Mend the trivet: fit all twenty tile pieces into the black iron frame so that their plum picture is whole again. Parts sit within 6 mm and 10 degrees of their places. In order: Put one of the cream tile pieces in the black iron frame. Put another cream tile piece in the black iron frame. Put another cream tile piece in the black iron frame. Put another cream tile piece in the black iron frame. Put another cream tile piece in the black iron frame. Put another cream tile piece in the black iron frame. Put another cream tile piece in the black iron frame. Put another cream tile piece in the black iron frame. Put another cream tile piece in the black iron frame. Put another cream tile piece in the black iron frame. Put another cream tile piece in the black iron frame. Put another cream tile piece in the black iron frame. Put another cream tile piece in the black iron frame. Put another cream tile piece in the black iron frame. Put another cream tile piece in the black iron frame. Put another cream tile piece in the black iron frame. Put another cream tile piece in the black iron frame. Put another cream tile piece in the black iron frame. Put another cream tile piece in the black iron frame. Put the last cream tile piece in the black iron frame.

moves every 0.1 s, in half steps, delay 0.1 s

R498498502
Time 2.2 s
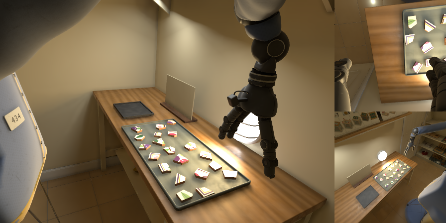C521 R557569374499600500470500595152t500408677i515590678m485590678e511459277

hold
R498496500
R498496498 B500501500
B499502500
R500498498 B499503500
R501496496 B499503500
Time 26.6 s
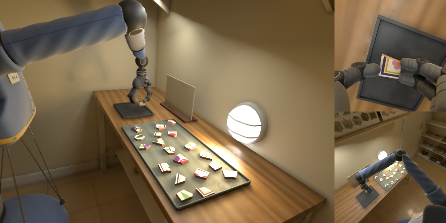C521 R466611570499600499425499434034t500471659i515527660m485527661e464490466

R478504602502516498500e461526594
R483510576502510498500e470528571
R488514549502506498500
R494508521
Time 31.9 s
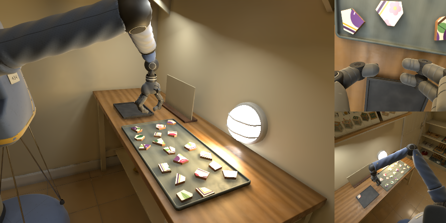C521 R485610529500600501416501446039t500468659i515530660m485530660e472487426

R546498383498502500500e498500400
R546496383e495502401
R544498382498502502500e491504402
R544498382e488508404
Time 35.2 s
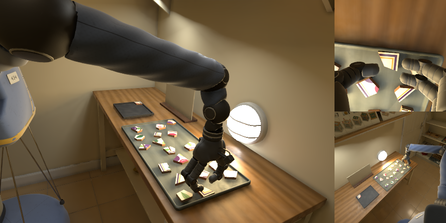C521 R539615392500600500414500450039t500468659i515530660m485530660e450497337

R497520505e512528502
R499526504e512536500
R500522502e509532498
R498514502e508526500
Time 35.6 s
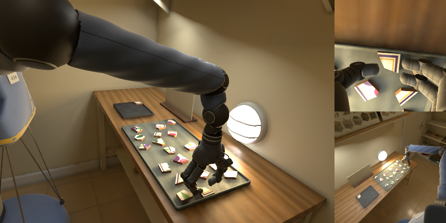C521 R540619393500600500413500451039t500468659i515530660m485530660e451500337

R495504503
R496500501
hold
hold
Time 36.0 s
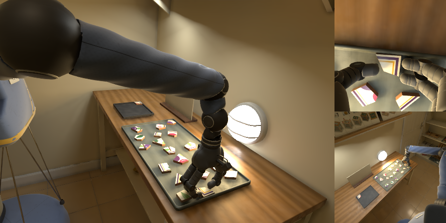C521 R539622393500600500413500450039t500468659i515530660m485530660e451503336

hold
hold
hold
R498494500
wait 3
Rt500505500i500495500m500495500
hold
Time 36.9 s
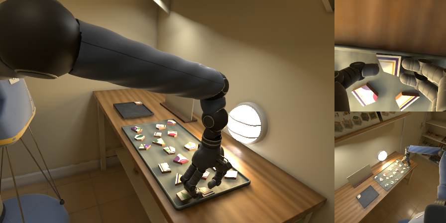C521 R539622393500600500413500450039t500469659i515530660m485530660e451503336

Ri500495500m500495500
Rt500503500i500495500m500495500
Rt500498499i500499500m500499500
Rt500500498i500499499m500499499
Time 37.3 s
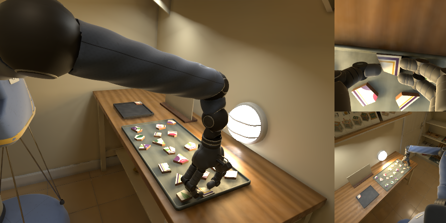C521 R539622393500600500413500450030t500472659i515526660m485525660e451503336

Rt500503497i500498498m500498498
Rt500505498i500495498m500496498
R498486502m500496499
R498466502
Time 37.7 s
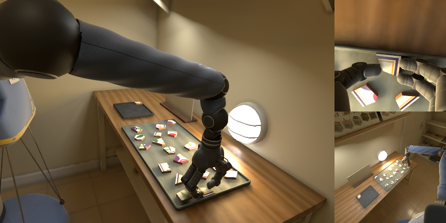C521 R540622393500600500413500450030t500472658i515525660m485524659e451503336

R488450518500504500500
R472446547500510500500t500506498
R454456579500516500500e507482518
R442474599500520502500e513486525
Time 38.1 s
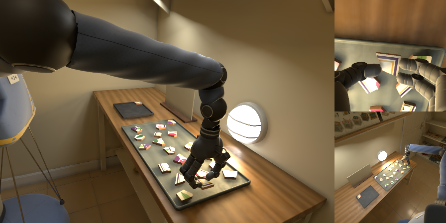C521 R536612399501600501411501455030t500472659i515525660m485523660e450498337

R437490610500522502500e518492530
R435498613500524502500
R435498613500524500500
R433498611502526500500e526500542
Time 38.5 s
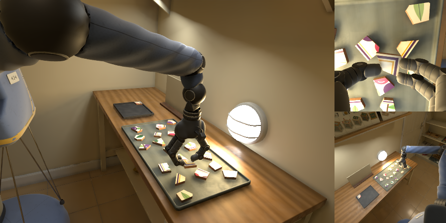C521 R523610422500600499404500471029t500472659i515525660m485524660e454497344

R433496611502526502500e528498546
R435496613502528502500e532500555
R435498613502528500500e533500562
R435498613502530500500e532500563
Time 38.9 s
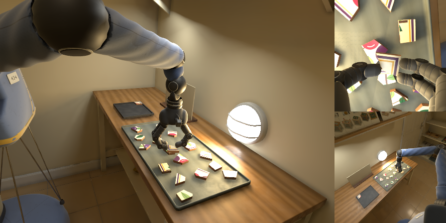C521 R509610446501600499400500491029t500472659i515525660m485524660e460495356

R433498613502530502500e533500570
R435498613502530502500e526476583
R435496611502530500500e521468588
R435494611502532500500e524484586
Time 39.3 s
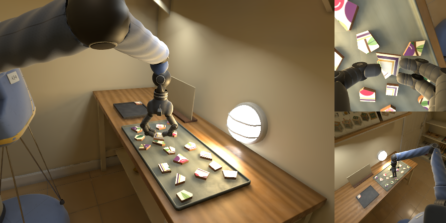C521 R497611467500600499401500510029t500472659i515525660m485524660e465492369

R435498611502532500500e526500585
R435498611502532500500e525506591
R435498611502530500500e522508594
R435496611502530500500e519510598
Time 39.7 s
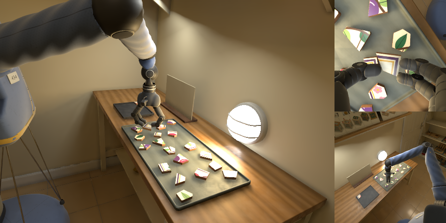C521 R483611491501600500406501534029t500472659i515525660m485524660e470489389

R435498611502530502500e515508601
R435498611502530500500
R433496613502530500500e498488612
R433498611500530500500e489474616
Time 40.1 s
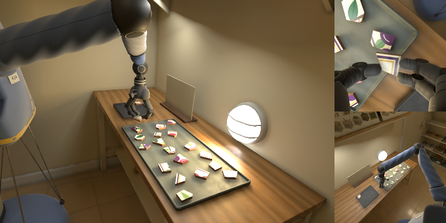C521 R470610514500600500416500554029t500472659i515525660m485524660e473490412

R435496611500528500500e490490614
R435496610502528500500e491510606
R435498610502528500500e489518606
R435498610502526500500e485520605
